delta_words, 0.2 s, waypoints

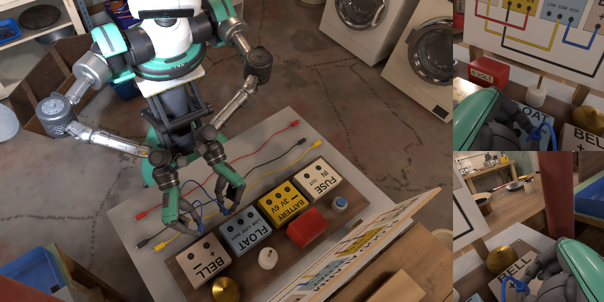R -72 866 321, 69 66 -31, -38 -3 -92, 0, tips 14 36 124, 18 57 125, 7 45 63, -10 43 56, -22 42 51. L 7 865 377, -18 68 -71, -96 2 27, 0, tips 14 -36 123, 16 -57 125, 7 -45 63, -10 -43 56, -22 -42 51. Base. Camera 982, 1 83 56, 100 -1 0

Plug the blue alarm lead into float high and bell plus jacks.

R right 16 down 12 near 20 cw 2 tipright 4 open 1t505527488i503474487m500500500r500500500l501499500 L right 14 down 14 near 26 tipnear 4 ccw 2 tipleft 2t507470485i506529485m500500501r500500500l500500500 B500500499
